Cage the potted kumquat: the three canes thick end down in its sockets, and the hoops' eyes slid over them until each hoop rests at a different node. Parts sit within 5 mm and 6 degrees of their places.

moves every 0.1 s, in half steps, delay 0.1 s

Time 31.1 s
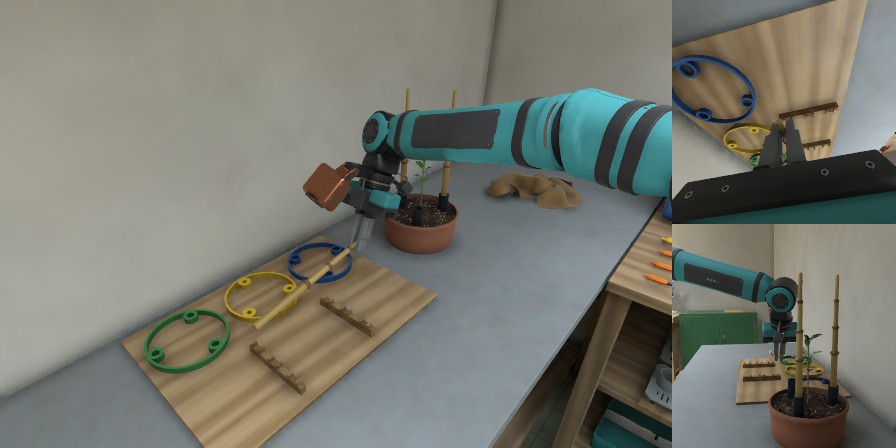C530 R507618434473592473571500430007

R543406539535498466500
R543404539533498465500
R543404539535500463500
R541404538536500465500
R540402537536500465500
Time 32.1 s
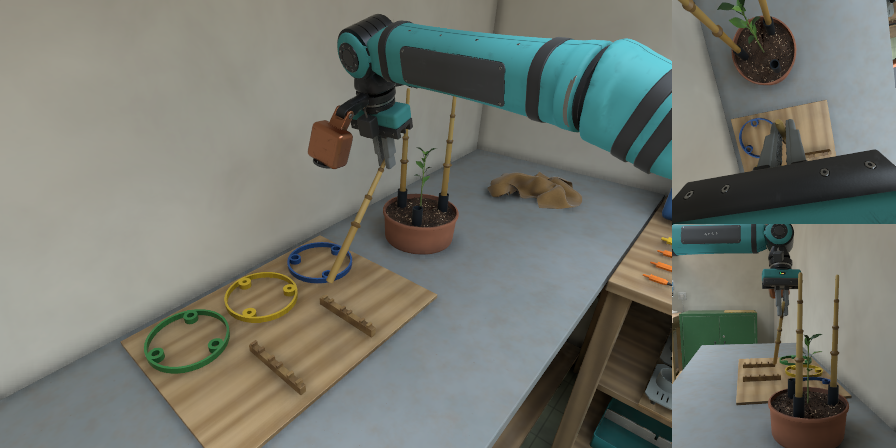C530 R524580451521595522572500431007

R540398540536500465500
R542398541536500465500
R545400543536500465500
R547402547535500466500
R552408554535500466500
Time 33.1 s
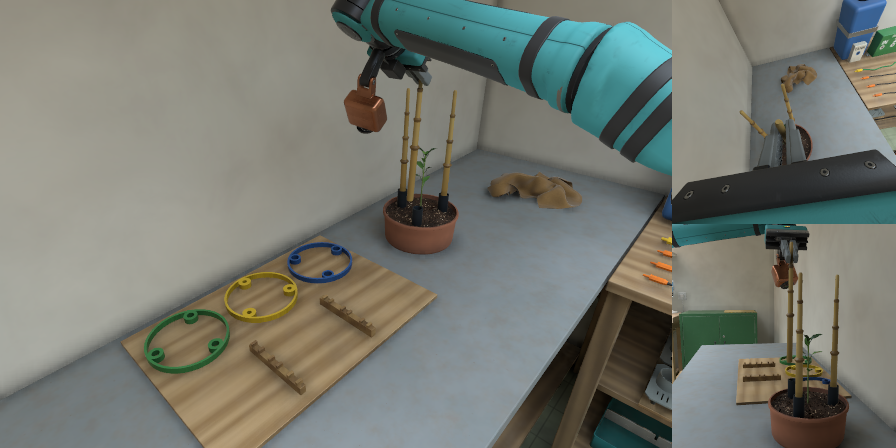C530 R544545474556560558572500430007

R517524518
R508532506
R504524498500500500500
hold
R501502496
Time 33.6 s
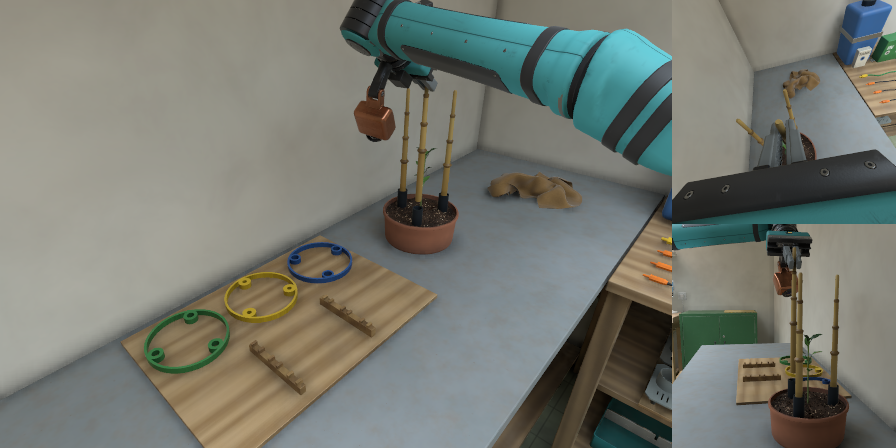C530 R547550477557557559572500431007

hold
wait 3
R501502498
R501506498
R502510497
R502512497
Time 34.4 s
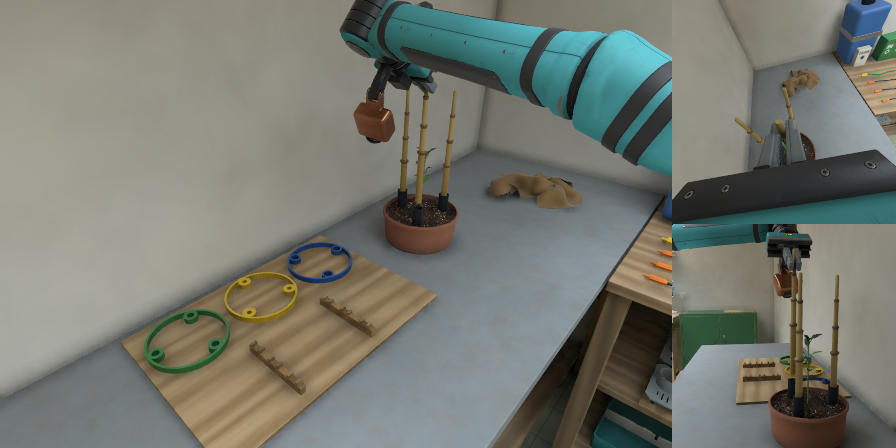C530 R547551477557557559572500431007

R502512497
R502512497
R501512498
R502510497
R501512498
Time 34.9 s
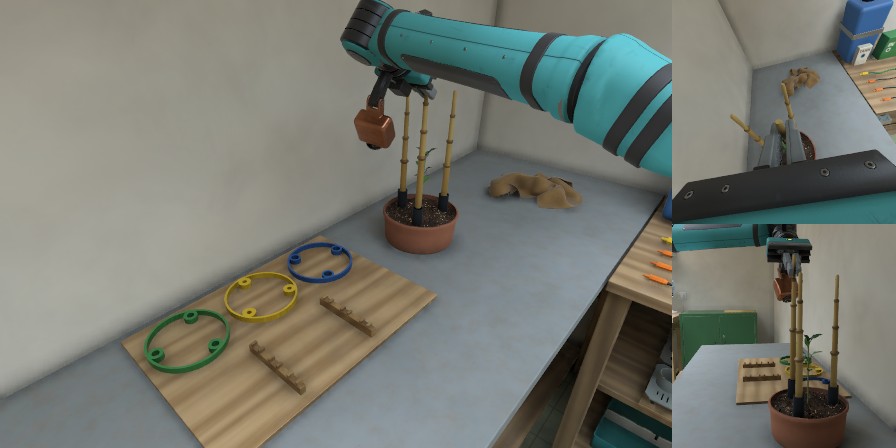C530 R547554477557557559572500431007

R502512497
R500512497
R502512497
R501512496
R502512497
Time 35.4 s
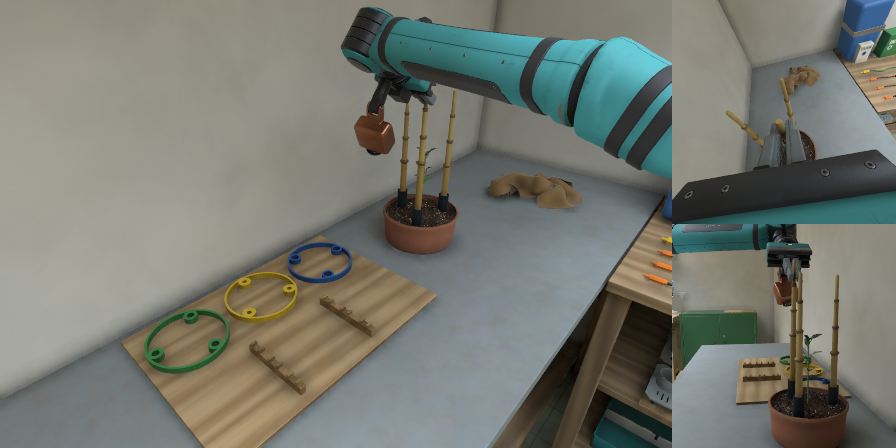C530 R547557478557557559572500431007

R502512497
R501512498
R501512498
R500510497
R500510497
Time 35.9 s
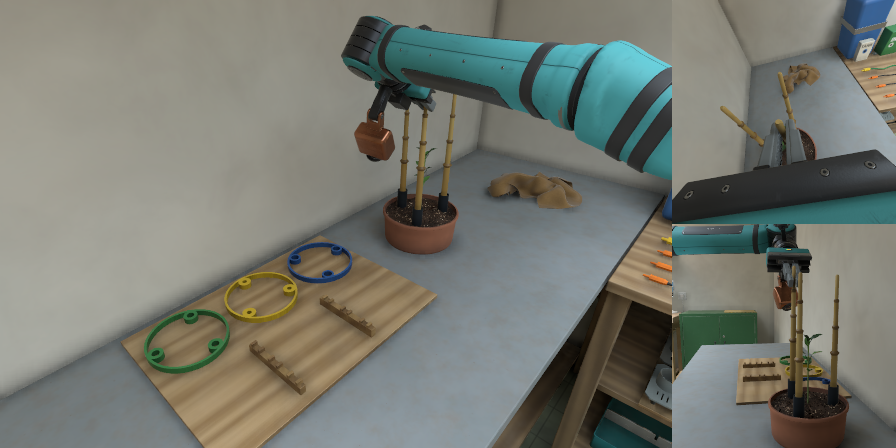C530 R547560478557557559572500431007

R501512496
R502512497
R502512497
R501512498
R501512498
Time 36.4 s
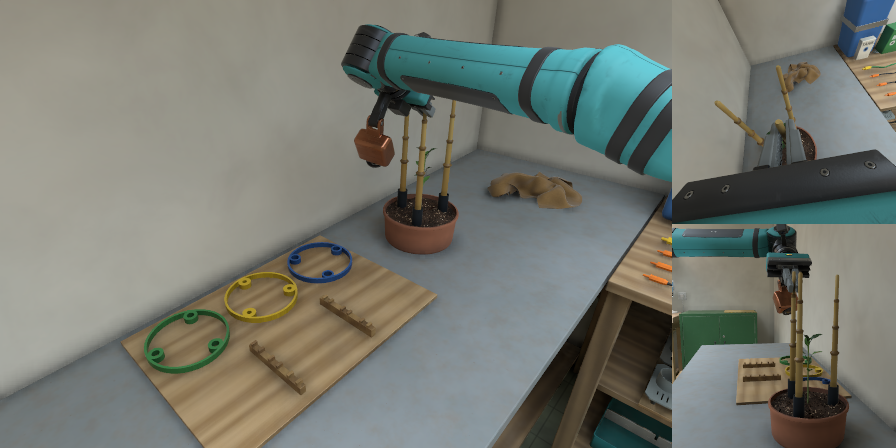C530 R547563477557557559572500431007

R501512498
hold
R501502496
hold
hold
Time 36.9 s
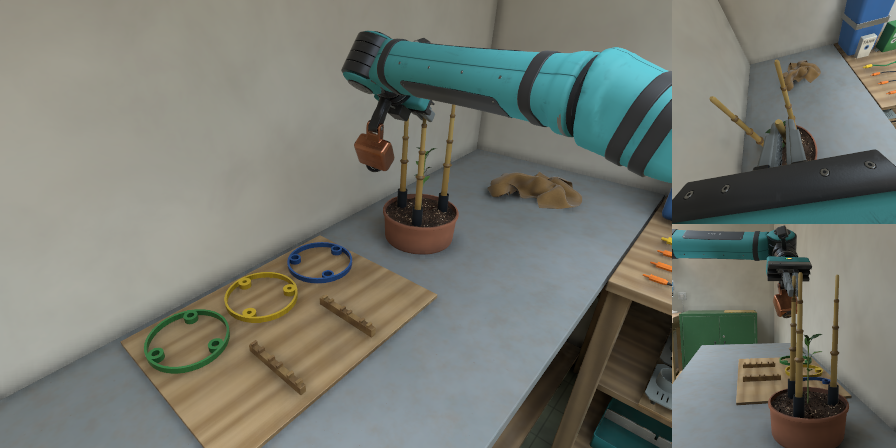C530 R547565478557557559572500431007

hold
R501496498
hold
hold
hold
hold
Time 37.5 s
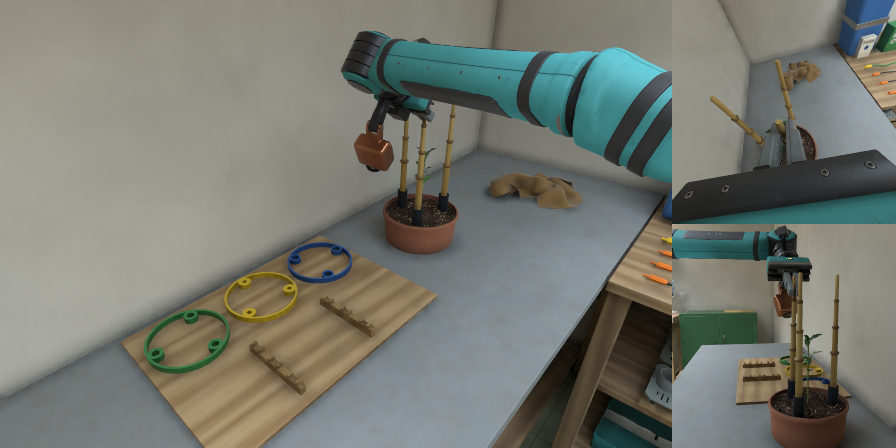C530 R547565478557557559572500431007

R501498496500500500521
R502500497
hold
hold
hold
hold
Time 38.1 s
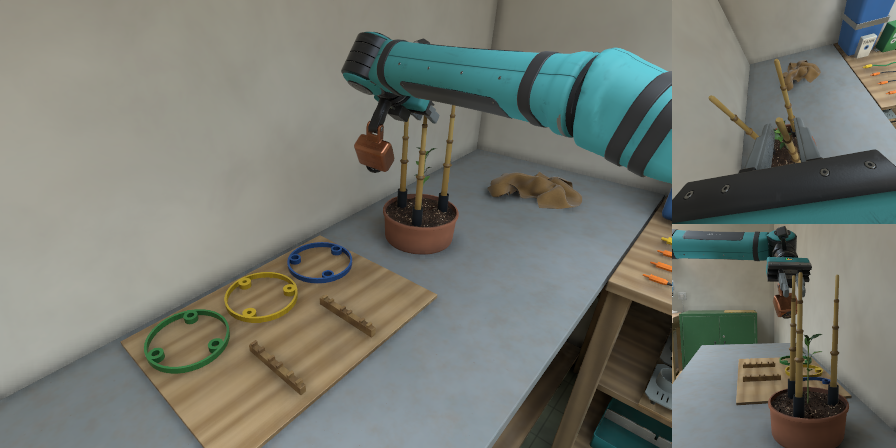C530 R547566478557557559572500431028

hold
hold
R493490490500500500492
R484482481
R469470465
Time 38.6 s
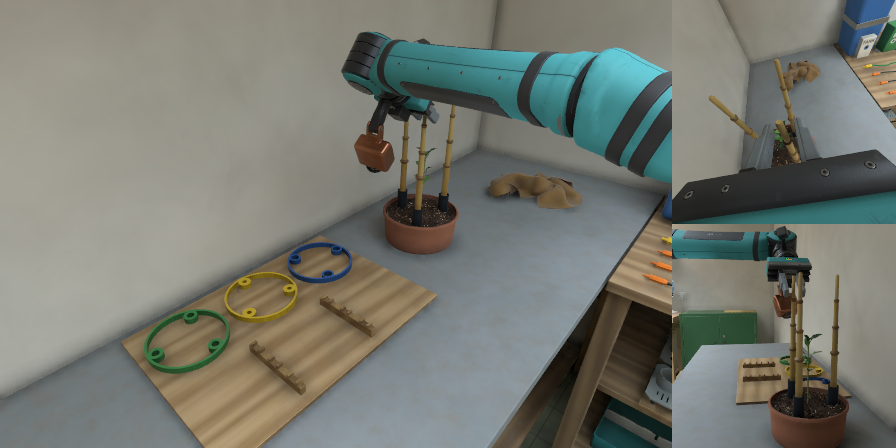C530 R547566477557557559572500431027

R454464451499498502500
R432474437494492508500
R416492428485488514500
R409522425477482521500
R411548429472478524500
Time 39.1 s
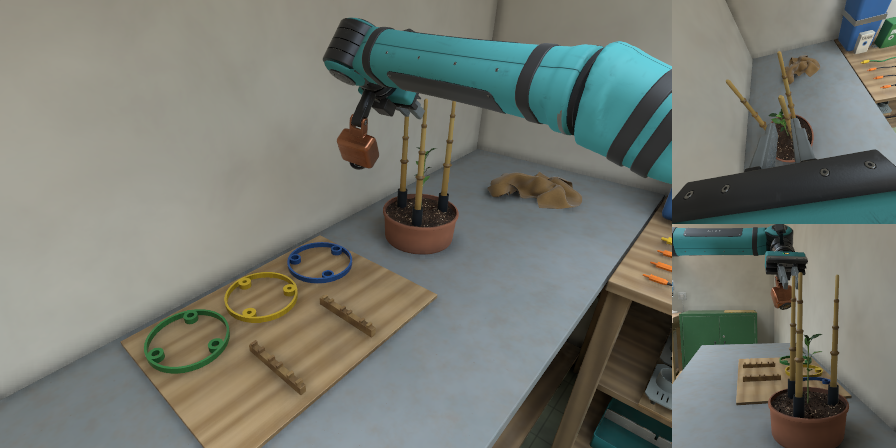C530 R537561468553561559574500433020

R421574439468476526500
R431592449467476525500
R443606463465476524500
R453616470463476523500
R461620479463474523500
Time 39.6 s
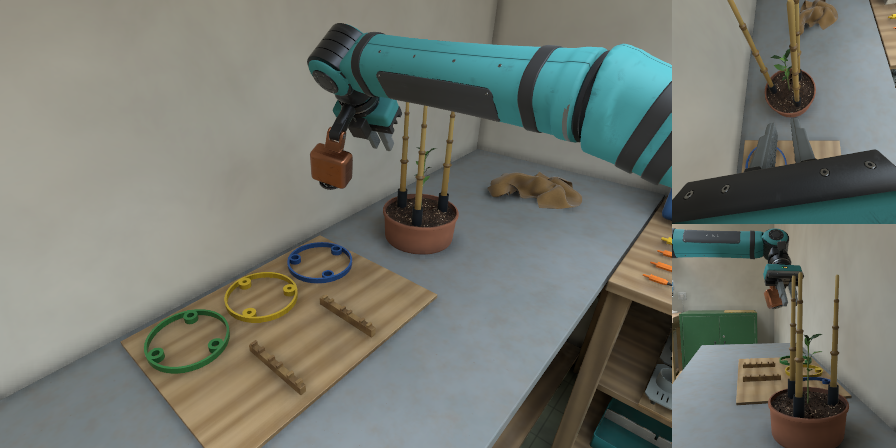C530 R520576456533580551584499446020

R465622484462474521500
R470622490463474520500
R470620493461476519500
R475620497461476516500
R474618498461476516500
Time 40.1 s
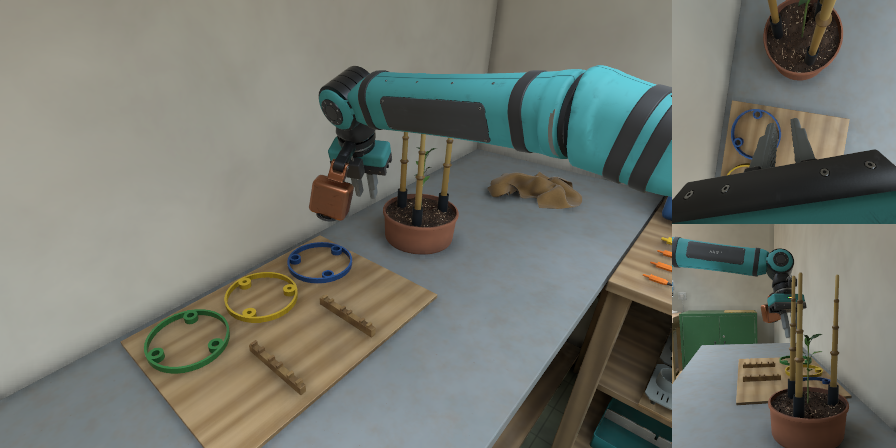C530 R513601453514594531593499462020

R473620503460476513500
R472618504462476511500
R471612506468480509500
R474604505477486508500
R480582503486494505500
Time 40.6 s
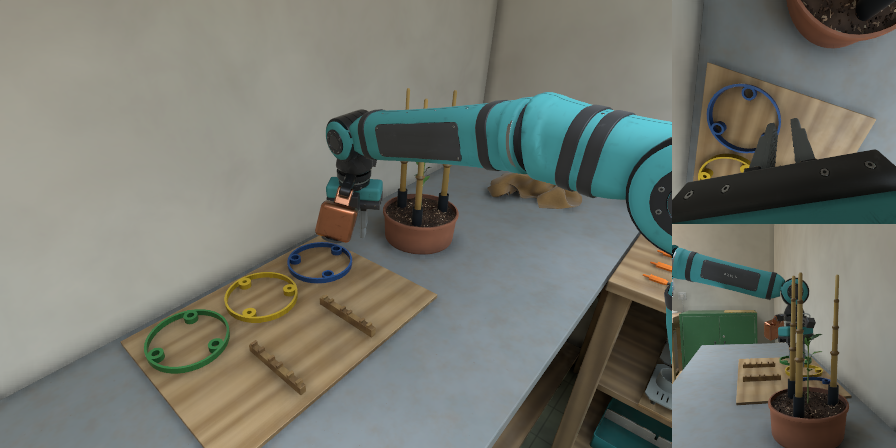C530 R507626454502600506598499478020

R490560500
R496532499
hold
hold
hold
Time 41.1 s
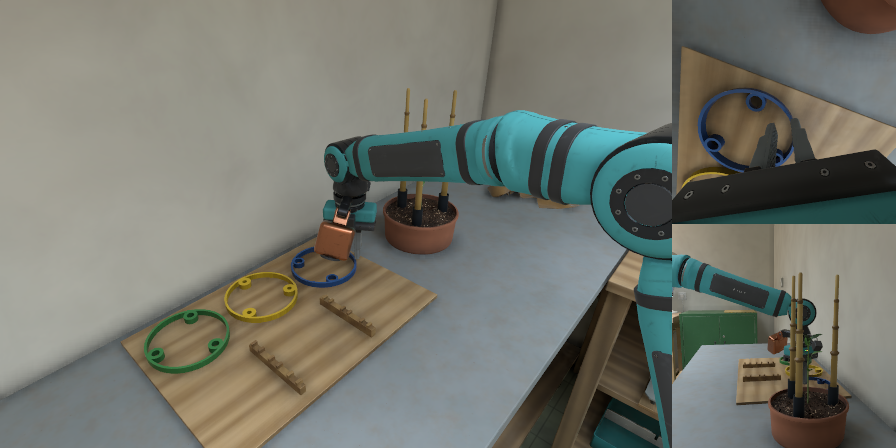C530 R504639455500600500598500481020

hold
R507498488
R514498478
R518500469
R520504470
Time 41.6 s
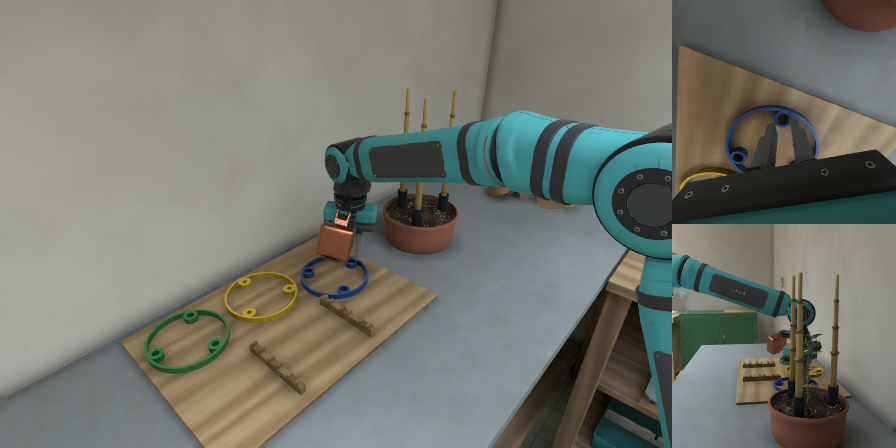C530 R505639453500600500598500481020

R514514478
R510522487
R505528494
R502528497
R500518497
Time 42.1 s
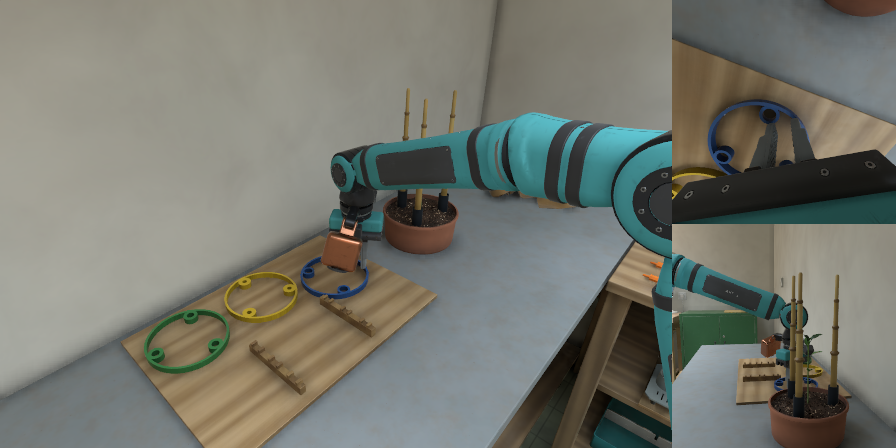C530 R508642450500600500598500481020

R500518497500500500480
hold
hold
hold
R500518497
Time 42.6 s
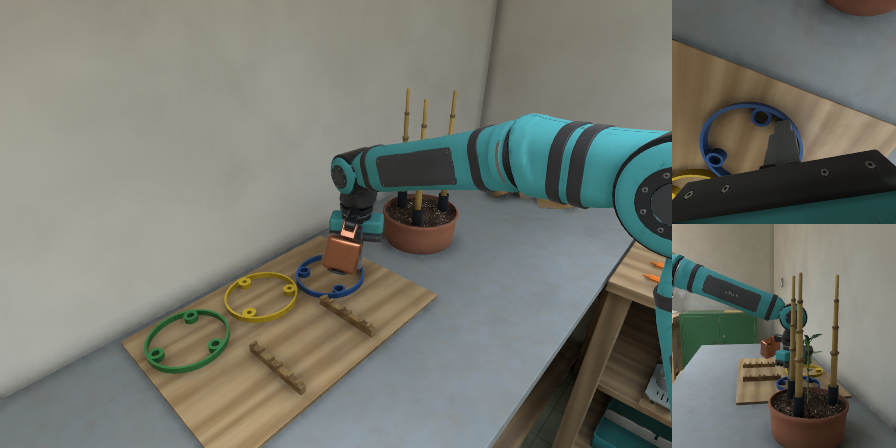C530 R508642450500600501598500481000

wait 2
R500506497
R500494497497498500520
R500482497
R501472498
R502472497
R502478497
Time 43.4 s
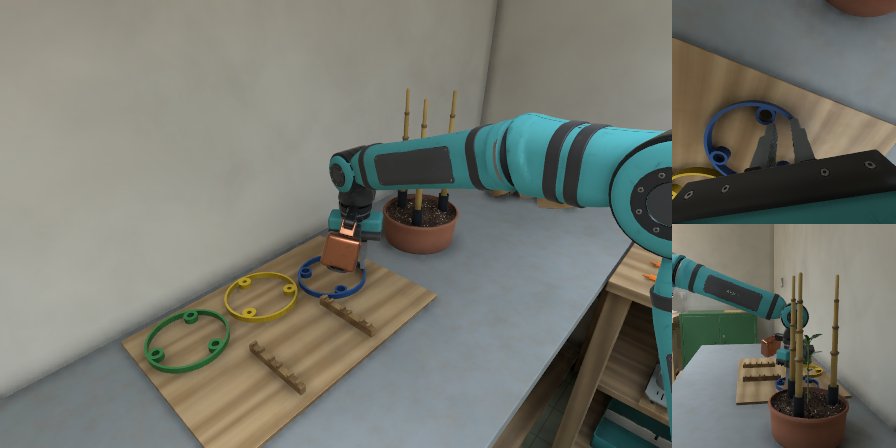C530 R507640450501600500598499482020

hold
hold
hold
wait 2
R506498485
R513498470
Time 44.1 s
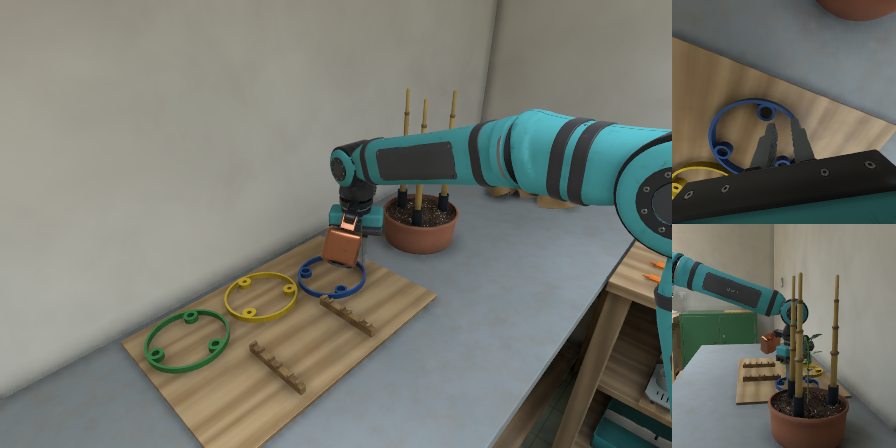C530 R507639449500600500598500482020

R521500455
R521500451502502501500
R520510460
R512520474
R507528488
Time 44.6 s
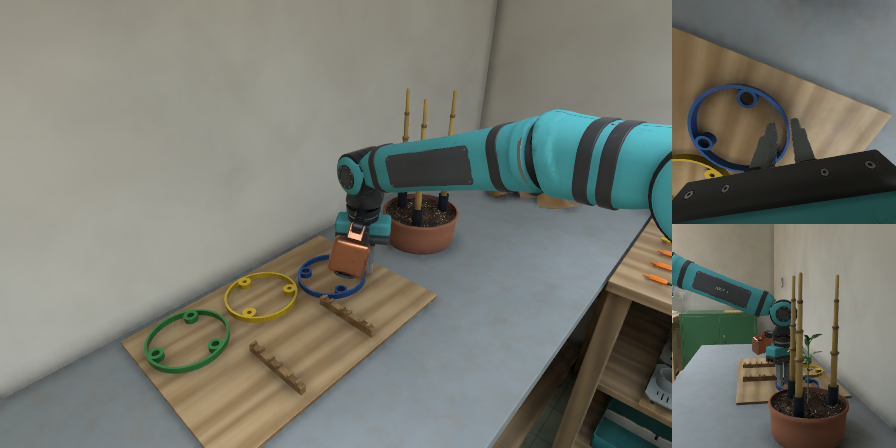C530 R511641441500600501598500481020

R503530492
R501520496
hold
R501500498
R501498498500500500480
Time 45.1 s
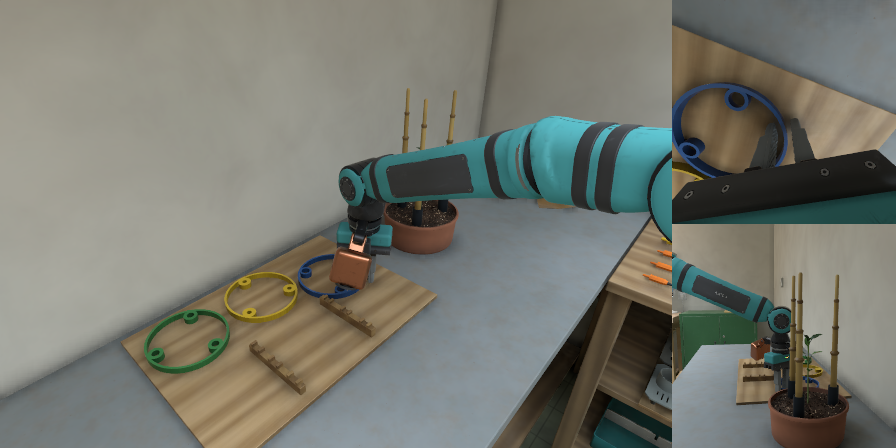C530 R511645441500600500598500481020

hold
hold
hold
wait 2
R501482498
R501464498
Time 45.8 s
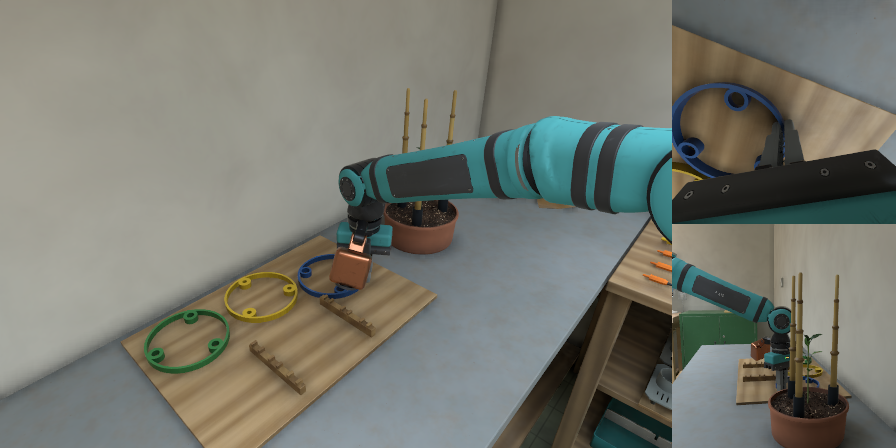C530 R511645441500600500598500481004

R501434498
R503410500500502500500
R503386502500510500500
R505372506500518500500
R507362510500528500500
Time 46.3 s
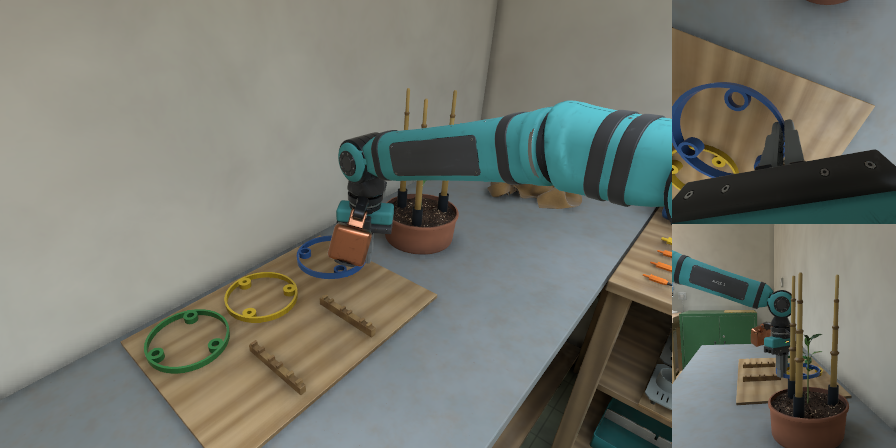C530 R512630441500600500598500478004

R509358512500534500500
R511358516500538500500
R512358517500540500500
R516360519500540500500
R520360520500542500500
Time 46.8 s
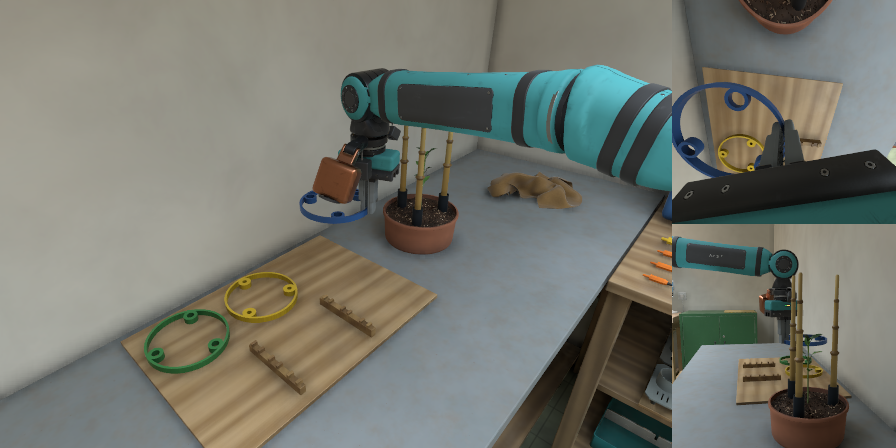C530 R513601445500600500589500455004

R525360521501540498500
R529362521501540498500
R535364521501538498500
R540366520502534501500
R551370518500524500500
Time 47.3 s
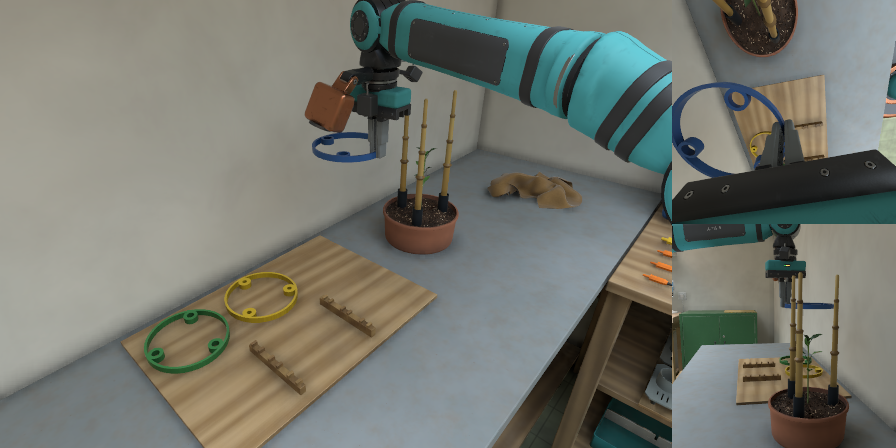C530 R519573449500600500573500431004

R561374518
R578388518
R593404522
R609430531
R618454545
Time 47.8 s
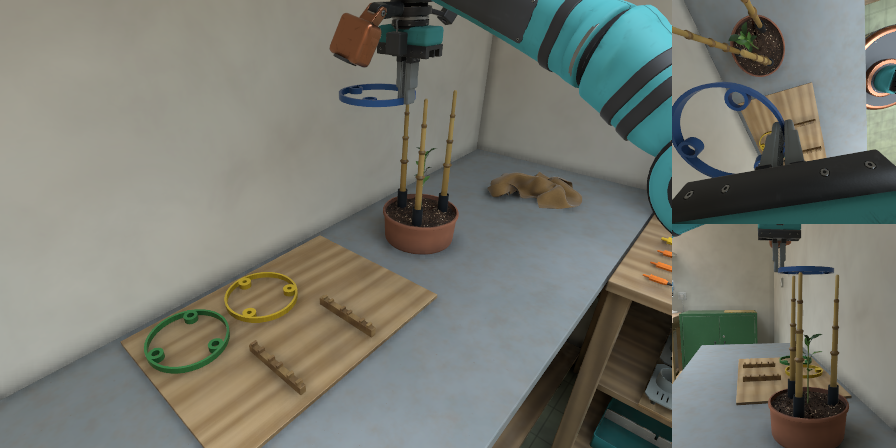C530 R533550454500600500567500426004

R618476563
R613492576
R599502581
R582508578
R558512563
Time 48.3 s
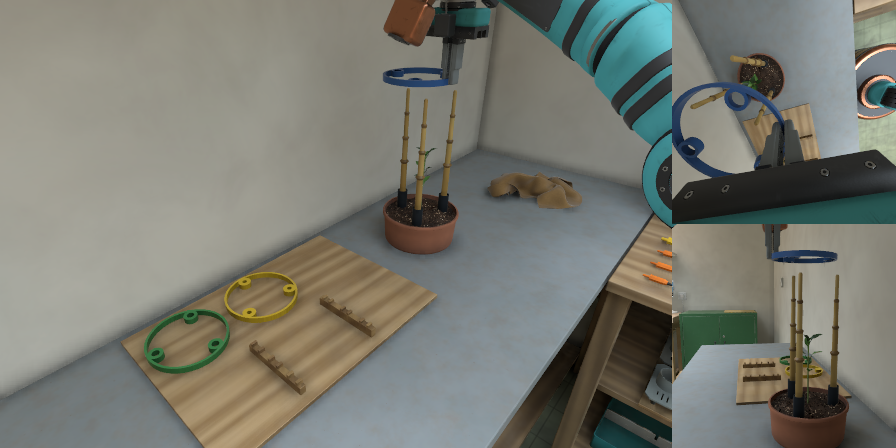C530 R556546468500600499567500426004

R538514543503500500500
R519520522
R508522506
R503516500
hold
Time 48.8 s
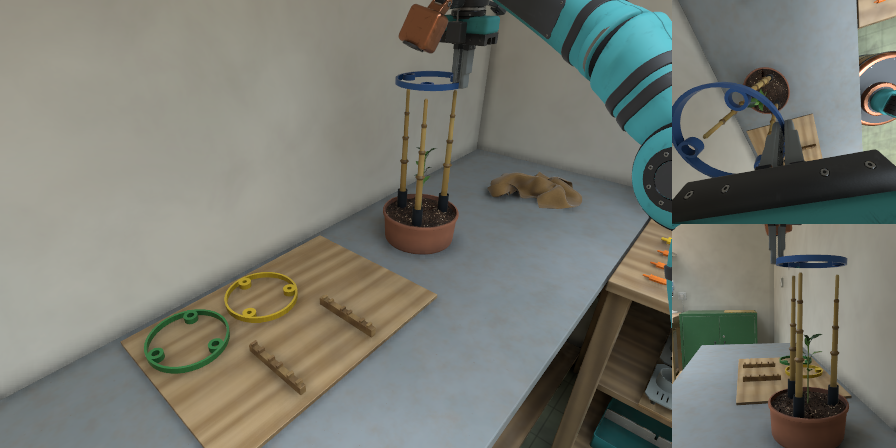C530 R562551476500600500567500426004

R501500498
hold
hold
R501508496
R501518496
R499528494
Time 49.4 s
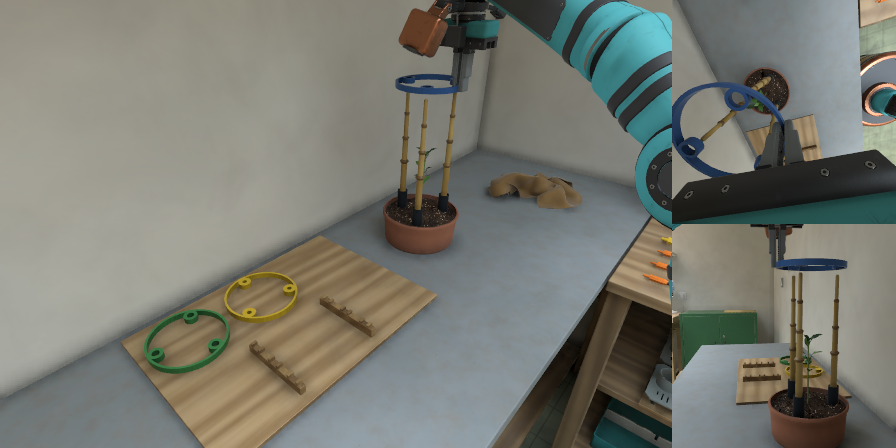C530 R562552476500600500567500426004

R501534496
R500544497
R501558498
R502568497
R501574496
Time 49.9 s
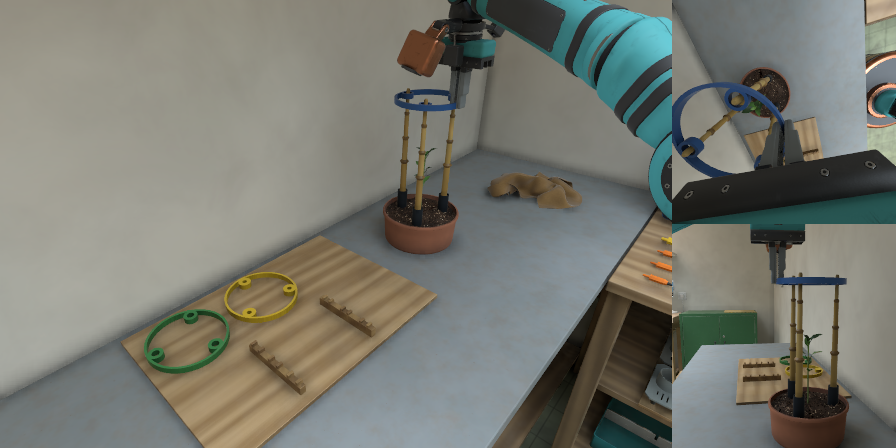C530 R562562476500600500567500426004

R501576496
R500578497
R501578498
R502576497
R502576497
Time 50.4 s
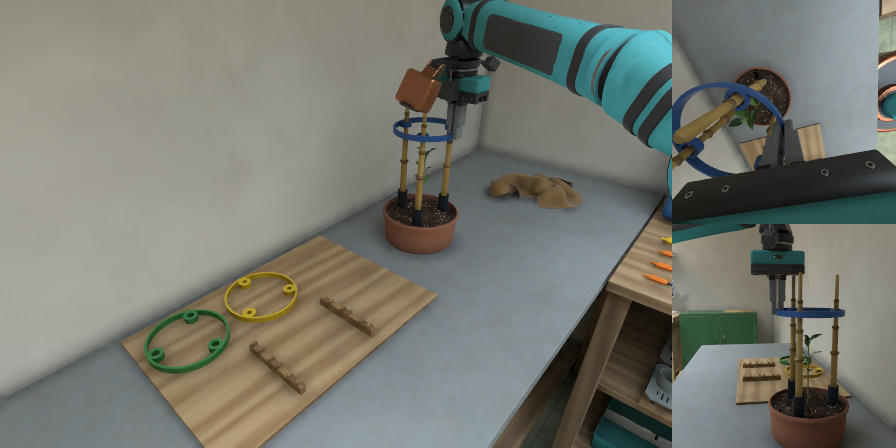C530 R562578476500600500567500426004

R502576497
R500576497
R500572497
R500556497
R502540497
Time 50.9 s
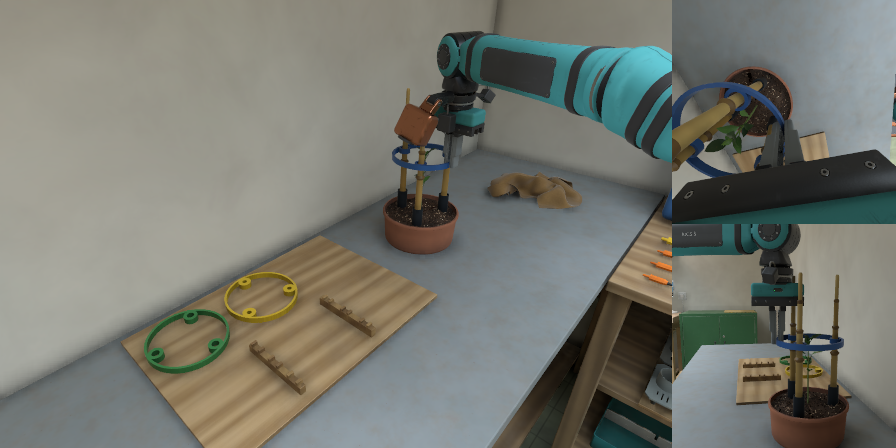C530 R562595476500600500567500426004

R502520497
hold
hold
hold
R501498498500500500516
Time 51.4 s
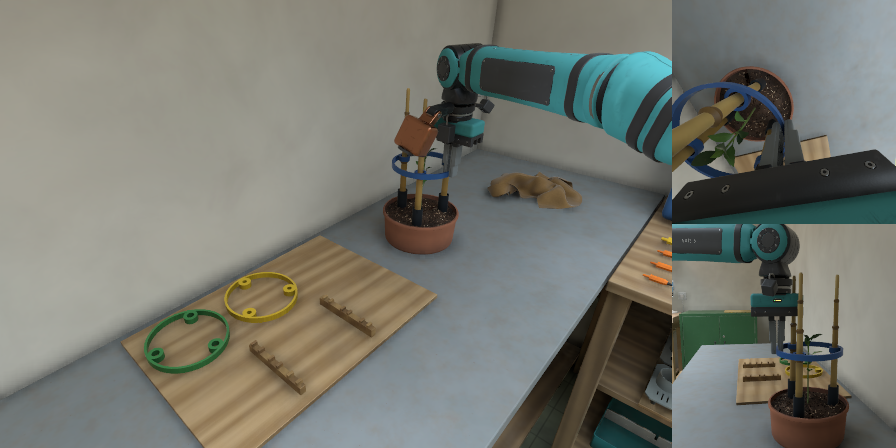C530 R562599475500600501567501426004

hold
hold
hold
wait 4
R501484496
R502468494
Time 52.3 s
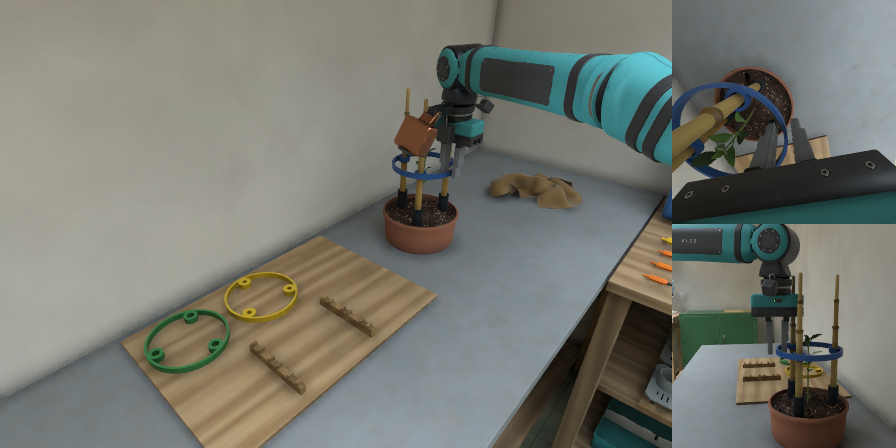C530 R562599476500600500567500426020

R508450489500502500500
R515440476
R521442455500504500500
R516450432500506500500
R498466409500512500500
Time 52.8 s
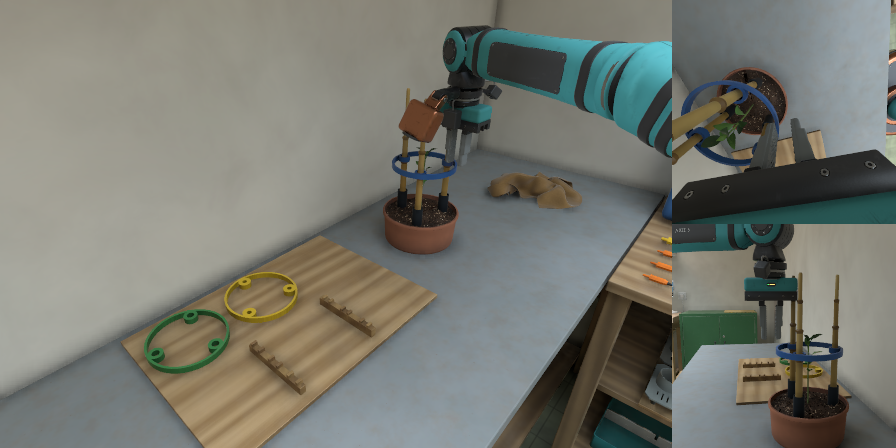C530 R564588470500600500566500425020

R473482395500516500500
R442498390500520500500
R420508393500522500500
R402518400500524500500
R395522407500524500500
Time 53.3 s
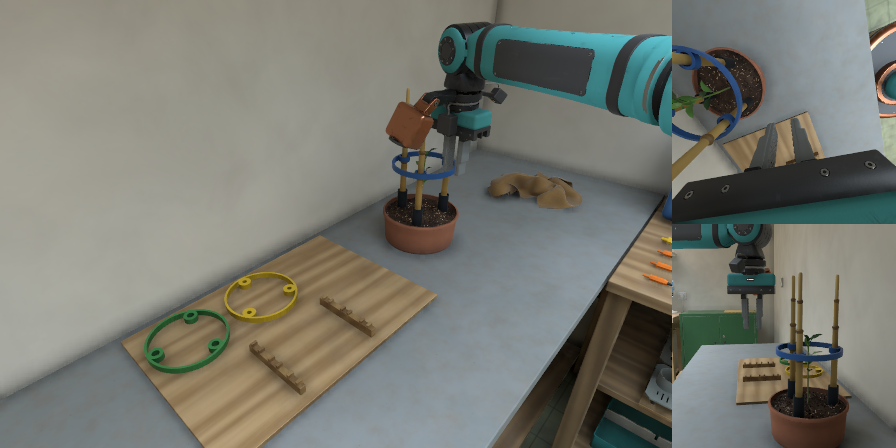C530 R555588451500600501556500417020

R388526412499524502500
R385526417499522502500
R381528422499522502500
R380530426499522502500
R379532428499524502500
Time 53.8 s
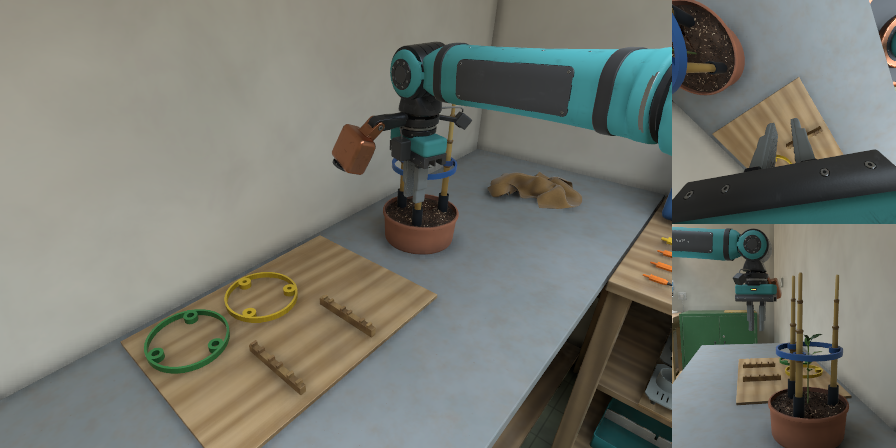C530 R532593434501600500542500409020

R378532429499524502500
R377534431499524502500
R376534433499522502500
R376536435500520503500
R376536435500518503500
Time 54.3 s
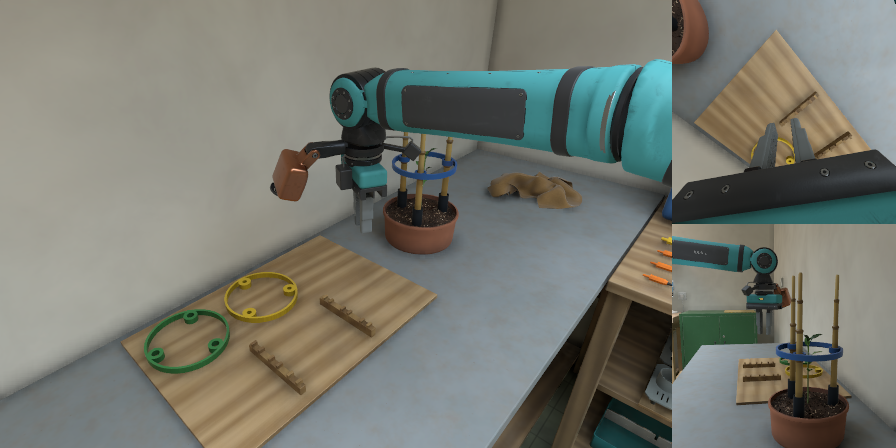C530 R504601418501600500524500403020

R376538435
R376538435
R375540437500502500500
R375540437
R376542438
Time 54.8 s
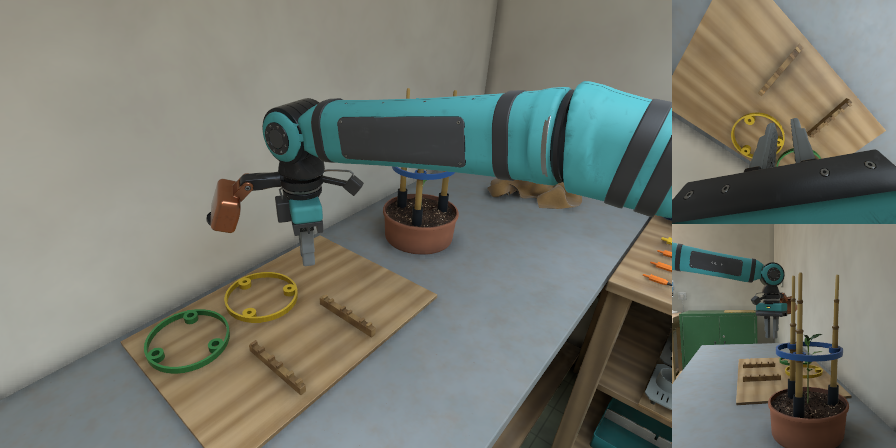C530 R481609407501600500519500402020

R378544437
R379546438
R379546438
R382550437
R382554437
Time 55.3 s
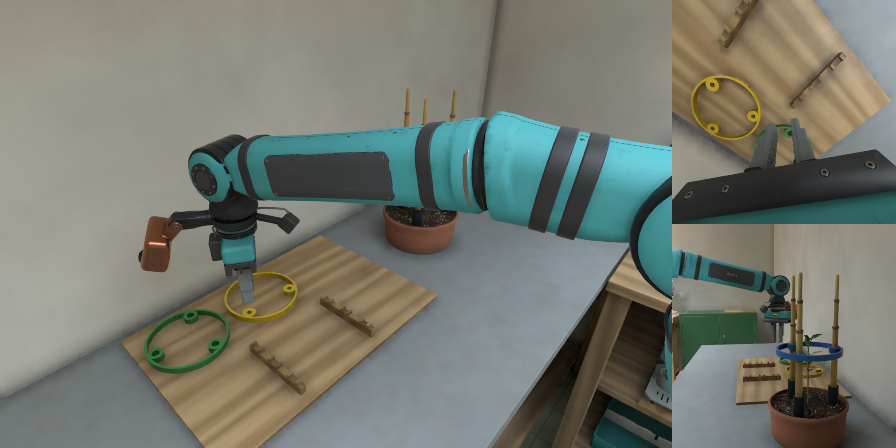C530 R456619394501600500519500402020

R385558437
R391562439
R406564445
R429562455
R455554469
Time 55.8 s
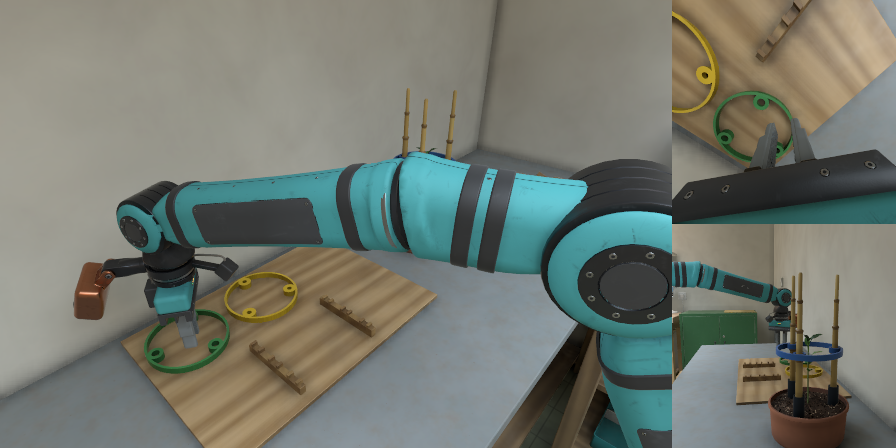C530 R434631382501600500519500402020

R479544485
R495526494
hold
hold
R500498500
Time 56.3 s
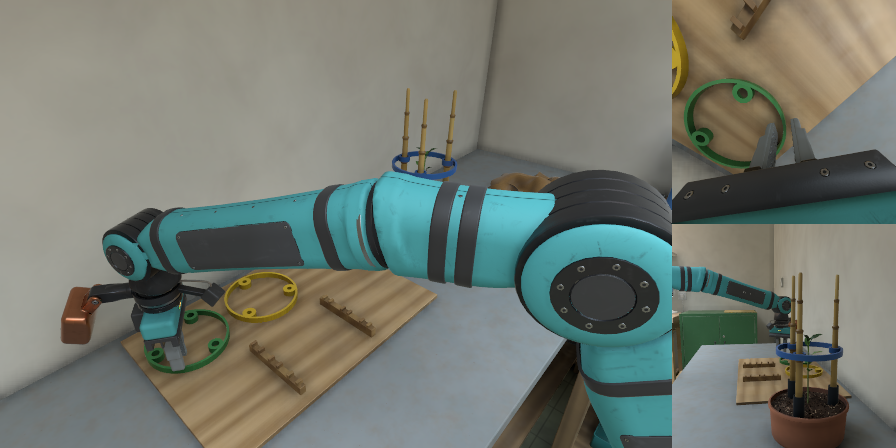C530 R430639379501600500519500402020

hold
hold
hold
R503510500
R504524501
R506534499
